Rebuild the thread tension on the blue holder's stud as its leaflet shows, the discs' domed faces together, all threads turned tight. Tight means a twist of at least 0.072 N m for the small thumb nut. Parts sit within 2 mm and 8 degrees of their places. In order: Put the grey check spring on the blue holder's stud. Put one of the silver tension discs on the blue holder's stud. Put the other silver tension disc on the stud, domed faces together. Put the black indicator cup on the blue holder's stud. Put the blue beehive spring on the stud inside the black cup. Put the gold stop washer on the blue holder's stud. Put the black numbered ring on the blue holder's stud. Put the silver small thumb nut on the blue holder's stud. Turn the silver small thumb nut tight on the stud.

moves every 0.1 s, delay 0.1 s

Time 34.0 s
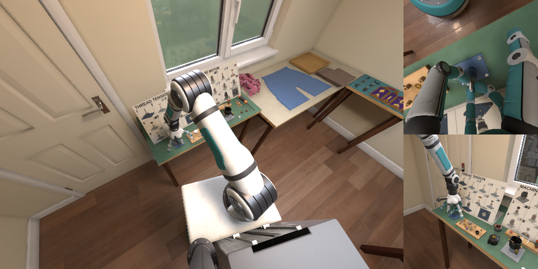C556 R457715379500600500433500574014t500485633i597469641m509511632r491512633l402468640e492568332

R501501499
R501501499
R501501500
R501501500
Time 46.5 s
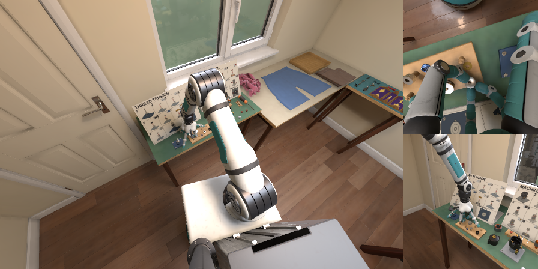C556 R478720394501600500422500563018t500483632i613463629m510513632r490514632l387464629e503573341

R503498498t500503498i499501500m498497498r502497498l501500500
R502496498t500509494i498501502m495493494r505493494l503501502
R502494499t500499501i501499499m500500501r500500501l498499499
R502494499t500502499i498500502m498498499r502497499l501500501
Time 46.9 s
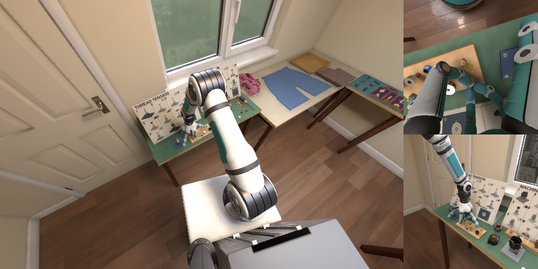C556 R479719393500600500422500563008t500488629i611464631m507509630r493510630l389464630e503572341

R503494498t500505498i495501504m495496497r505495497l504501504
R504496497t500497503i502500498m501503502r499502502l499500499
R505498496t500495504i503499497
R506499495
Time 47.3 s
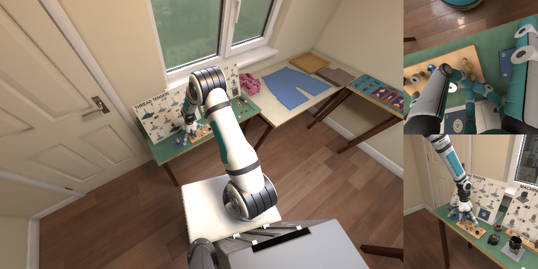C556 R480717393500600500422500563002t500492628i609465633m506507629r494507629l391464632e504570340

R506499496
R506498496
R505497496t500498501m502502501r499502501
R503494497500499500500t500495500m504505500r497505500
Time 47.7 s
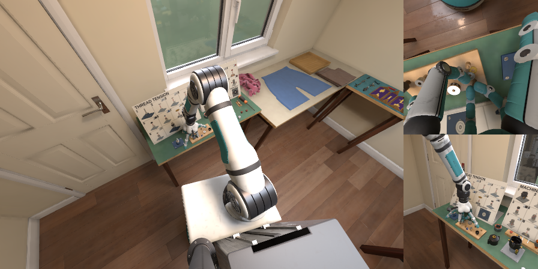C556 R482717391500600500422500563012t500486632i612463629m508511632r492511632l388464629e505569340

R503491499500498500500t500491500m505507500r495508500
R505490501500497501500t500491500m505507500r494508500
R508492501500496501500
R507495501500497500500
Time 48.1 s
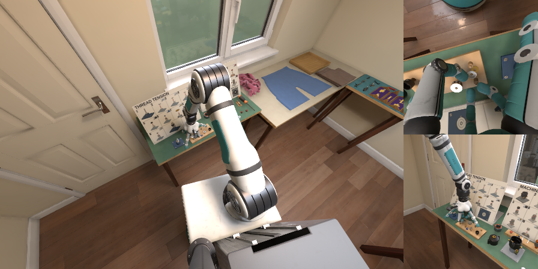C556 R483714391500600500420500561028t500477633i612463629m513517632r487518632l388464629e506567339

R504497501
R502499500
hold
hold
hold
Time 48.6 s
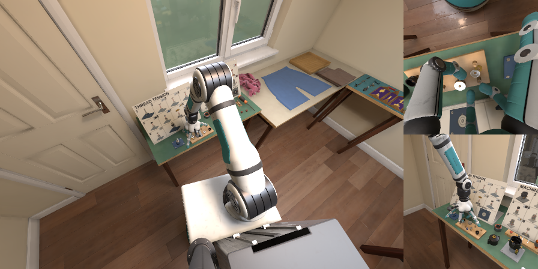C556 R485713391500600500419500558034t500475633i612463629m514520632r485521633l387464629e507566339

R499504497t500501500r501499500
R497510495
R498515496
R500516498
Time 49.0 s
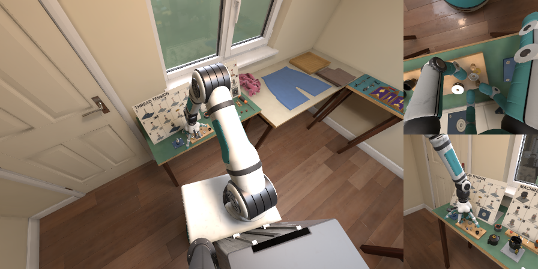C556 R484716390500600500419500559033t500475633i612463629m514520632r486520633l387464629e506567339

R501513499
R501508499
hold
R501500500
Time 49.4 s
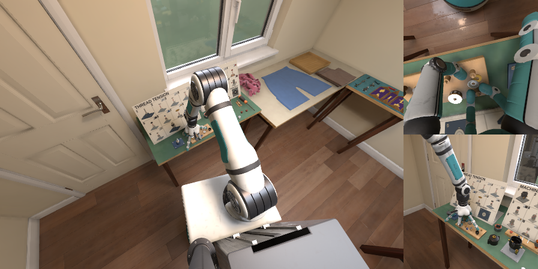C556 R484722390500600500419500559033t500476633i612463629m514520632r486520633l387464629e505572342

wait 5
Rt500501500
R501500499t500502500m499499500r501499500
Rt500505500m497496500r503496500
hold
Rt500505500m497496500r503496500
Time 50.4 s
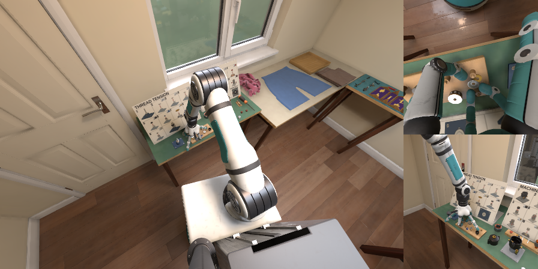C556 R484722390500600500419500559030t500478633i612463629m514519632r487519633l387464629e505572342

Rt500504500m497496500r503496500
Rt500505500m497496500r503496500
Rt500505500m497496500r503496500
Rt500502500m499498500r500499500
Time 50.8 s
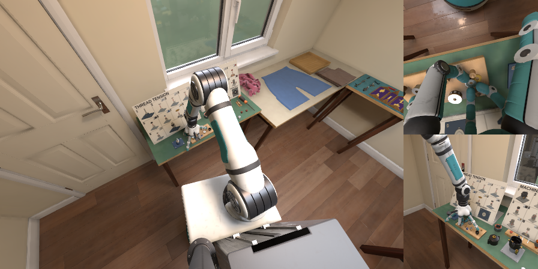C556 R484722390500600500419500559019t500483633i612463629m510514633r490514633l387464629e505572342

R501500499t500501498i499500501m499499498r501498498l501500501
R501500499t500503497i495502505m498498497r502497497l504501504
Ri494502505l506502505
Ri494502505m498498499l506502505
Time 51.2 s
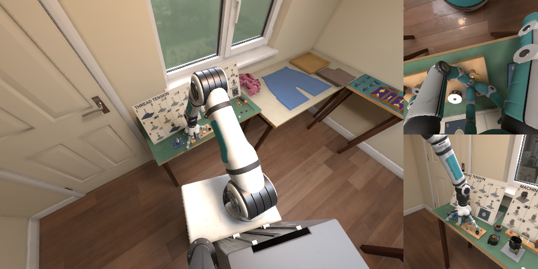C556 R483722390500600500419500559016t500485632i612464630m510513632r490513632l388464630e505572342

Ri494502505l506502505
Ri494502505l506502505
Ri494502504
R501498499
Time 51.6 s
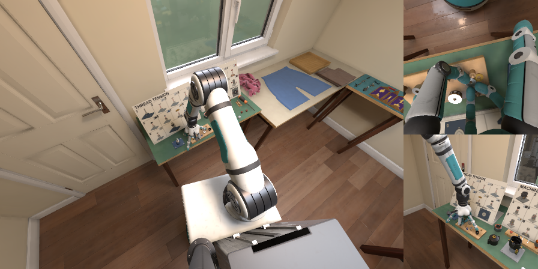C556 R484722390500600500419500559015t500485632i604466637m509513632r490513632l393465635e505572342

R501491499i497501502l506502505
R500482499i495502503l506502505
R495470497500503501500
R488463493500506500500l500500499
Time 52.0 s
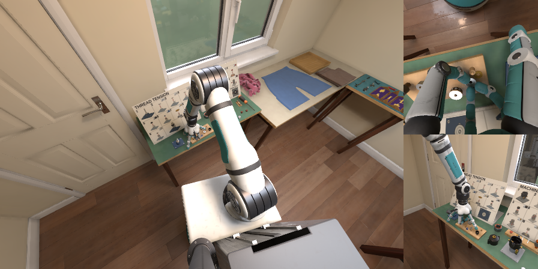C556 R483718390500600500419500558015t500485632i599468640m509513632r490513632l398467639e506569340

R473469488500508500500i497501502l499499499
R461482482499509500500
R455492480499509500500l503501502
R457497480500508500500i499500500l503501502
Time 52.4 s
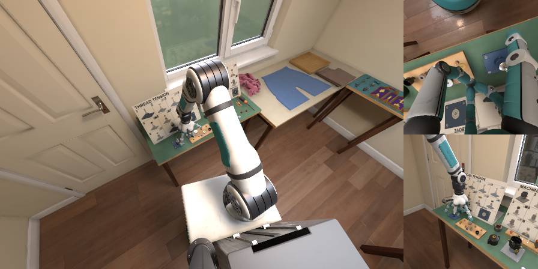C556 R472706385500600500426500567015t500485632i594469643m509513632r490513632l399467639e502561333

R468502484500506501500
R480504490500504501500l502501501
R491504495
R498502498
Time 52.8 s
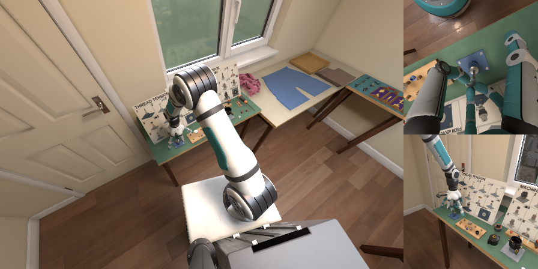C556 R458707379500600500432500574015t500485632i593470643m509513632r490513632l402468641e495563329

Rr502498499l502501501
hold
Rl503501501
hold
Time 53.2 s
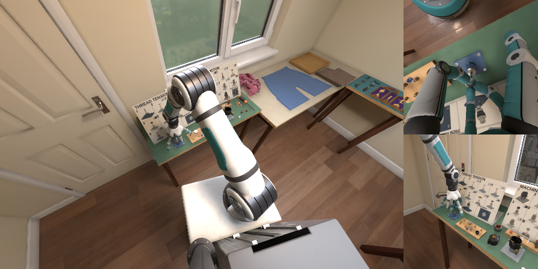C556 R457708379500600500433500574015t500485632i593470643m509513632r490513632l404469642e494563329

R501500499
R501502499
R501503499
R500504499
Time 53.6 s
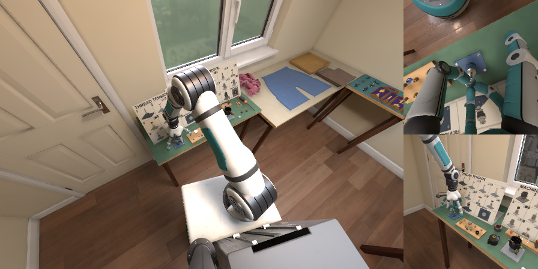C556 R457708379500600500433500574015t500485632i593470643m509513632r491513632l407470643e494564329

R500504500
R501504500
R502504499
R501505499
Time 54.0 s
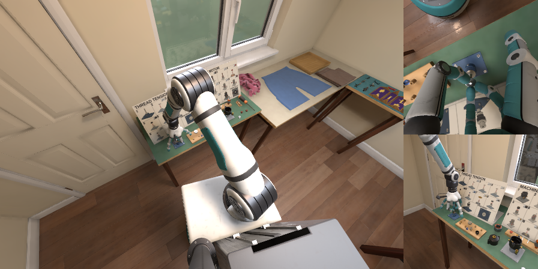C556 R457710379500600500433500574015t500485632i593470643m509513632r491513632l407470643e493565330

R501505499
R501504499
R501504499
R501504500
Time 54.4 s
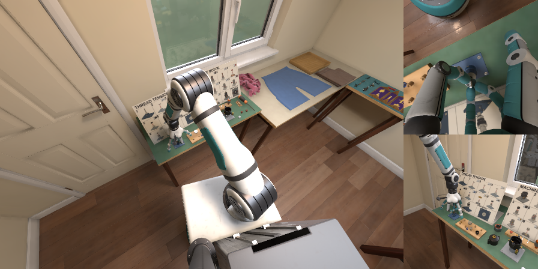C556 R457713378500600500433500574015t500485632i593470643m509513632r491513632l407470643e493567331

R501504500
R501504499
R501504499
hold
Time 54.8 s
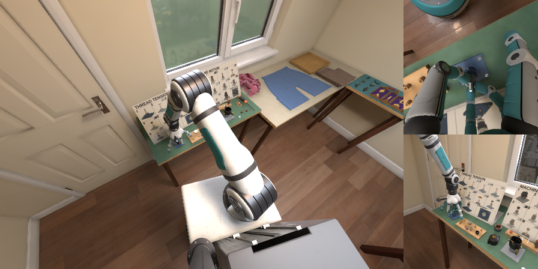C556 R457715379500600500433500574015t500485632i593470643m509513632r491513632l407470643e492568332

R501500500
hold
hold
Rt500502499r501498499
R501498499t500501500m499499500r500499500
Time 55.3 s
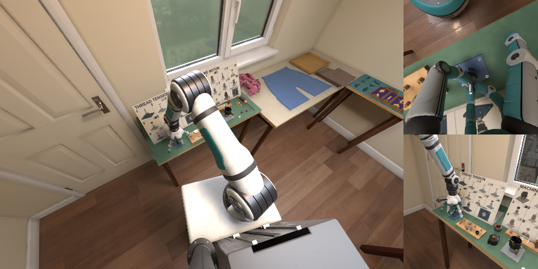C556 R457716379500600500433500574015t500485632i593470643m509513632r491513632l407470643e492569332

Rt500499500m500501500r500501500
R501497499m501501500
Rt500498500r499501500
Rt500497500i505499497m502502500r498502500l495499498
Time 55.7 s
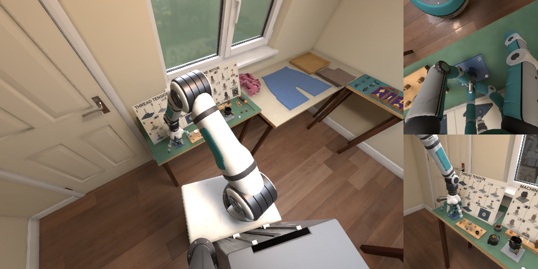C556 R457715379500600500433500574017t500484632i593470643m510513632r491514632l407470643e492569332

R502498500t500494500i511496493m503504500r497504500l490497494
R502496500i515495490l488496492
R501489499i513496491r498503500l488496491
R503483500i509497493l490497492
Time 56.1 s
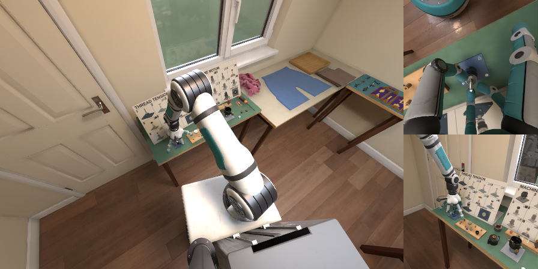C556 R457714379500600500433500574026t500478632i605466636m512517632r488517632l397467637e492568332

R515480505l493498494
R528482511500501500500i503499497
R540489516l498499498
R546496519t500501500
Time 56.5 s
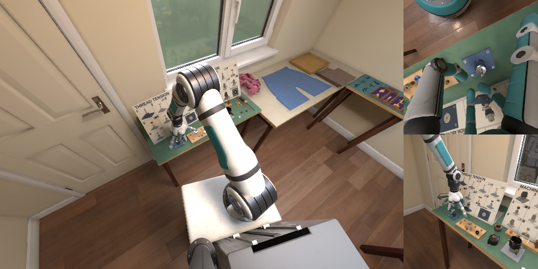C556 R465707382500600500433500574028t500478632i612464630m513517632r487518632l388464630e497563331

R548499520
R548499520500501500500
R548499520
R549499520
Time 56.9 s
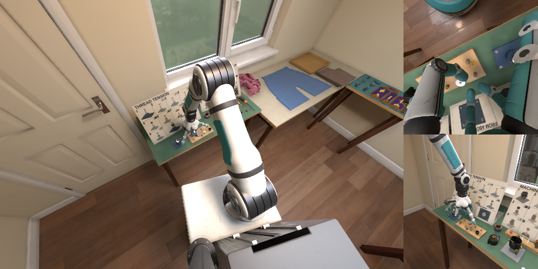C556 R485707390499600500434500575027t500479632i613463629m513517632r487518632l388464629e508561335

R549499520
R548499519500501499500
R547501519
R543504518
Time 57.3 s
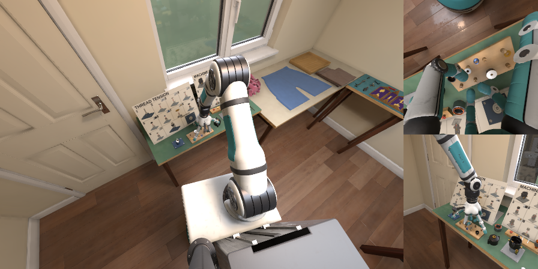C556 R505707399500600499434500576027t500479632i613463629m513517632r487518632l388464629e519562339

R532510513501501500500
R520514507t500499500
R510510503
R503505500
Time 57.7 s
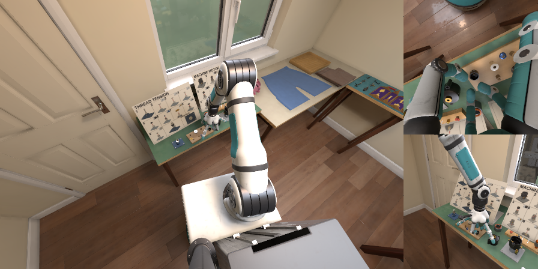C556 R517711404500600500435500576028t500478632i613463629m513517632r487518632l388464629e526566344

hold
R500499499
hold
hold
R496507499
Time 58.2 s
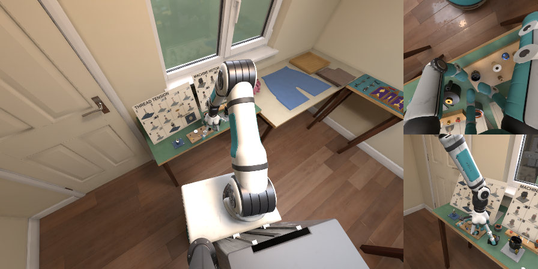C556 R517712404500600500435500576028t500478632i613463629m513517632r487518632l388464629e526567345

R491514499
R493517499
R498513500500500500500
R501507499
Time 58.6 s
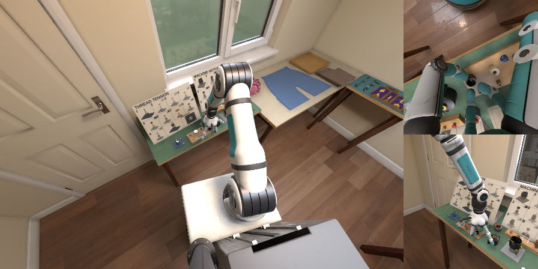C556 R515717404500600500435500576028t500478632i613463629m513517632r487518632l388464629e524570346

hold
hold
Rt500501500m499499500r501499500
Rt500505500m497496500r503496500
hold
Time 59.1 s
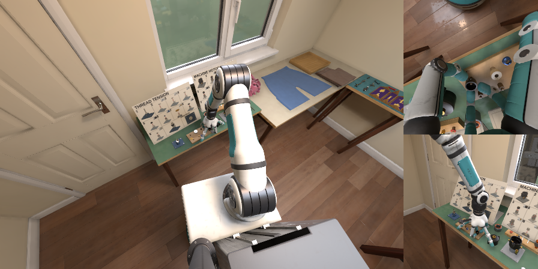C556 R515719404500600500435500576028t500478632i613463629m513517632r487518632l388464629e524572347

Rt500504500m497496500r503496500
Rt500504500m497496500r503496500
Rt500500499m499499499r500499499
R501500499t500502498i498501502m498498497r501498497l502501502
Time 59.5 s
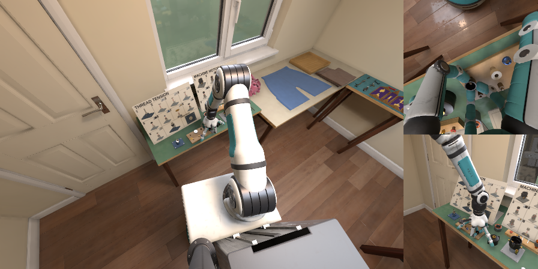C556 R515719404500600500435500576019t500483633i613463629m510514633r490514633l388464629e524572347

Rt500504496i494502505m497497496r503496496l504501504
Rl506502505
Ri494502505l506502505
Rt500504498i494502505m498496498l506502505
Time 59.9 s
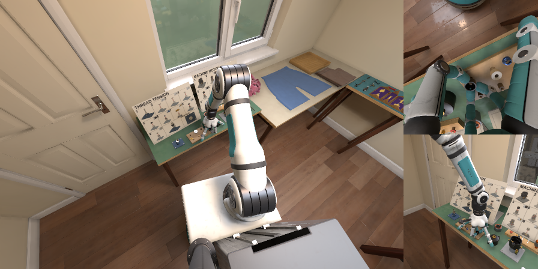C556 R515719404500600500435500576018t500483631i608465633m510513632r490514632l391465632e524572347

Ri494502505l506502505
Ri494502504l506502504
R501497499i494502504l506502504
R501490499i494502504m497497497l507502504
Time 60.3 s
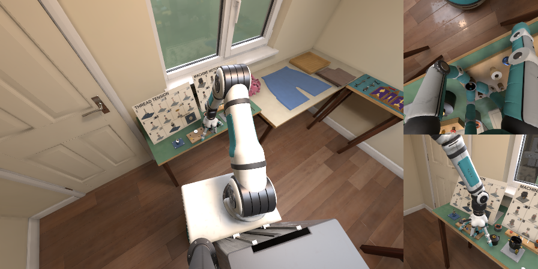C556 R515719404500600500435500576017t500483632i602467638m510513632r490514632l398467638e524572347

R499481498i493502504l507502504
R489473494i493502504l507502504
R476471489500501500500l506502503
R464478484i496501502m497497498
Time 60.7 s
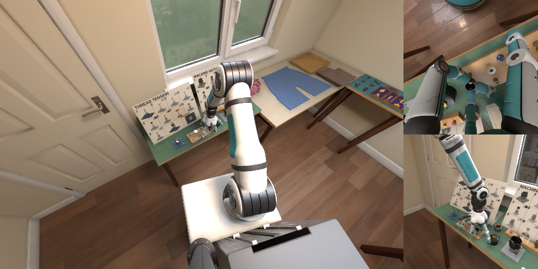C556 R513712403500600500435500576017t500483632i594469643m510513632r490514632l406469643e523567344

R458488481
R455495479500501500500
R455497479i498501501l501501501
R455499478
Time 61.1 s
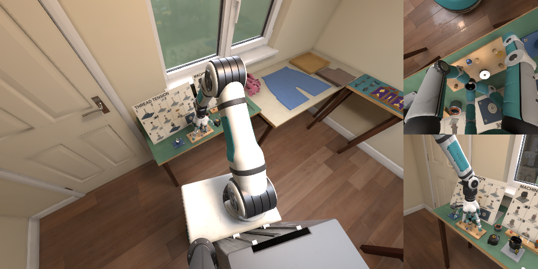C556 R496706396501600500436500577017t500483632i591470645m510513632r490514632l410471645e514561338

R455500478499501501500
R455499478
R455499479500501500500
R457499480
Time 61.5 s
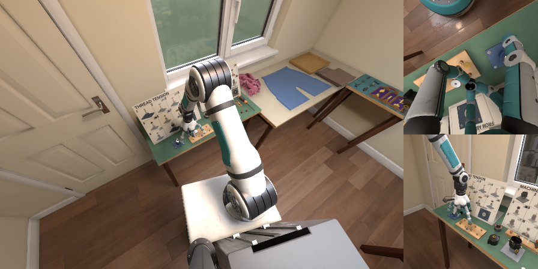C556 R476706387500600500437500578017t500483632i589471645m510513632r490514632l410471645e504561333

R461500481500501501500
R471502486
R482504491
R493504495
